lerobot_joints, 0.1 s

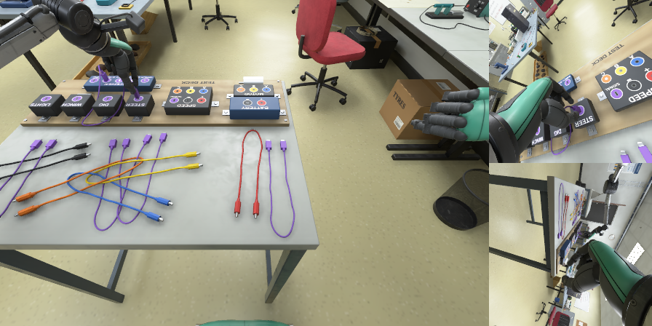R joints 126 102 -115 112 139 -53 -133, 484 -342 134, 80 21 -56, -26 97 0, 12, tips 15 27 124, 15 66 125, 7 43 74, -10 40 66, -21 39 60. L joints 88 46 -68 76 58 -69 33, 686 291 88, -1 1 -100, -100 -9 1, 9, tips 15 -30 125, 15 -64 126, 6 -44 74, -10 -40 66, -21 -39 60. Torso joints 198. Base. Head 0 40. Camera 162 0 399, 64 0 -77, 0 -100 0
{"right_j1.pos": 126.4, "right_j2.pos": 102.4, "right_j3.pos": -115.0, "right_j4.pos": 111.8, "right_j5.pos": 139.0, "right_j6.pos": -53.5, "right_j7.pos": -132.6, "right_grip.pos": 13, "right_thumb_x.pos": 14.9, "right_thumb_y.pos": 27.1, "right_thumb_z.pos": 124.1, "right_index_x.pos": 15.5, "right_index_y.pos": 65.6, "right_index_z.pos": 125.1, "right_middle_x.pos": 6.6, "right_middle_y.pos": 43.3, "right_middle_z.pos": 74.0, "right_ring_x.pos": -9.7, "right_ring_y.pos": 40.4, "right_ring_z.pos": 66.1, "right_little_x.pos": -21.0, "right_little_y.pos": 38.6, "right_little_z.pos": 59.7, "left_j1.pos": 87.9, "left_j2.pos": 46.4, "left_j3.pos": -68.3, "left_j4.pos": 75.7, "left_j5.pos": 58.3, "left_j6.pos": -69.4, "left_j7.pos": 33.4, "left_grip.pos": 9, "left_thumb_x.pos": 15.2, "left_thumb_y.pos": -29.8, "left_thumb_z.pos": 124.7, "left_index_x.pos": 15.2, "left_index_y.pos": -64.0, "left_index_z.pos": 125.9, "left_middle_x.pos": 6.4, "left_middle_y.pos": -43.7, "left_middle_z.pos": 74.2, "left_ring_x.pos": -9.8, "left_ring_y.pos": -40.2, "left_ring_z.pos": 66.0, "left_little_x.pos": -21.1, "left_little_y.pos": -38.9, "left_little_z.pos": 59.6, "t1.pos": 197.8, "forward.pos": 0.0, "left.pos": 0.0, "turn_left.pos": 0.0, "pan.pos": 0.0, "tilt.pos": 39.9}

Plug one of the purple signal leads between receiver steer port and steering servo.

{"right_j1.pos": 126.4, "right_j2.pos": 102.4, "right_j3.pos": -115.0, "right_j4.pos": 111.8, "right_j5.pos": 139.0, "right_j6.pos": -53.5, "right_j7.pos": -132.6, "right_grip.pos": 13, "right_thumb_x.pos": 15.0, "right_thumb_y.pos": 27.0, "right_thumb_z.pos": 124.1, "right_index_x.pos": 15.4, "right_index_y.pos": 65.8, "right_index_z.pos": 125.0, "right_middle_x.pos": 5.7, "right_middle_y.pos": 43.4, "right_middle_z.pos": 73.8, "right_ring_x.pos": -9.7, "right_ring_y.pos": 39.9, "right_ring_z.pos": 66.5, "right_little_x.pos": -20.7, "right_little_y.pos": 38.6, "right_little_z.pos": 59.7, "left_j1.pos": 87.8, "left_j2.pos": 46.5, "left_j3.pos": -68.3, "left_j4.pos": 76.0, "left_j5.pos": 58.3, "left_j6.pos": -69.4, "left_j7.pos": 33.6, "left_grip.pos": 0, "left_thumb_x.pos": 15.2, "left_thumb_y.pos": -36.0, "left_thumb_z.pos": 124.7, "left_index_x.pos": 16.2, "left_index_y.pos": -57.1, "left_index_z.pos": 125.8, "left_middle_x.pos": 6.1, "left_middle_y.pos": -43.4, "left_middle_z.pos": 74.6, "left_ring_x.pos": -9.9, "left_ring_y.pos": -40.3, "left_ring_z.pos": 65.6, "left_little_x.pos": -20.9, "left_little_y.pos": -38.8, "left_little_z.pos": 59.6, "t1.pos": 197.8, "forward.pos": 0.0, "left.pos": 0.0, "turn_left.pos": 0.0, "pan.pos": 0.2, "tilt.pos": 39.8}
